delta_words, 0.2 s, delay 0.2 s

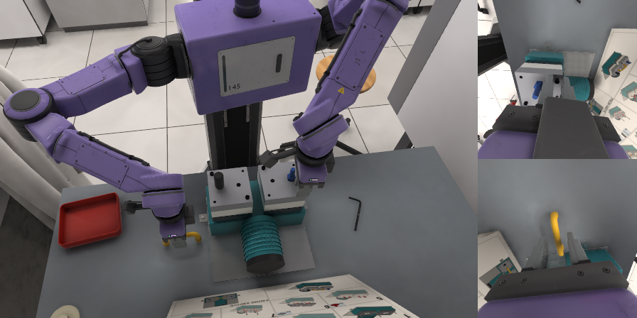R -148 748 312, 0 100 0, -13 0 99, 39. L 137 634 376, 0 100 0, 1 0 -100, 19. Base. Camera 807, -1 81 58, 100 1 0

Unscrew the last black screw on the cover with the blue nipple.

R right 0 L left 3 up 36 away 2 cw 11 B500500500
